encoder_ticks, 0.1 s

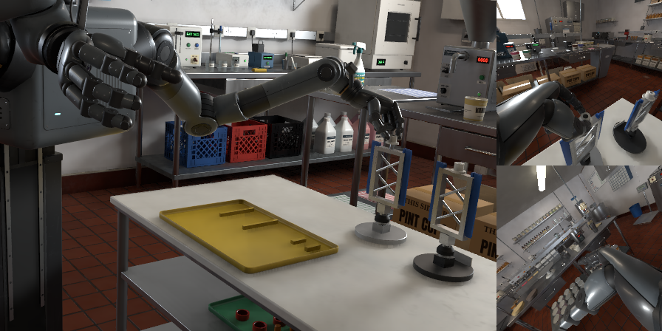R joints -1 82 26 144 -146 80 -33, 511 -280 448, 91 32 -27, 32 -95 -4, 96, tips 17 -13 122, 29 106 123, 6 107 125, -18 107 121. L joints -9 50 37 101 53 -64 45, 495 645 260, 49 -32 -81, -62 -78 -7, 2, tips 24 -32 124, 25 -63 126, 6 -36 73, -12 -33 68. Torso joints 658. Base. Camera 940 -792 528, -49 84 -25, 85 52 7
2031,2977,2344,3684,389,2955,1677,96,17,-13,122,29,106,123,6,107,125,-18,107,121,1943,2614,2469,3197,2650,1320,2556,2,24,-32,124,25,-63,126,6,-36,73,-12,-33,68,658,0,0,2048

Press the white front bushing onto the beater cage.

2031,2976,2344,3684,389,2955,1677,96,17,-13,122,29,106,124,6,107,125,-18,107,121,1943,2614,2469,3197,2650,1320,2556,0,24,-36,122,25,-59,124,6,-36,73,-13,-33,68,658,0,0,2048
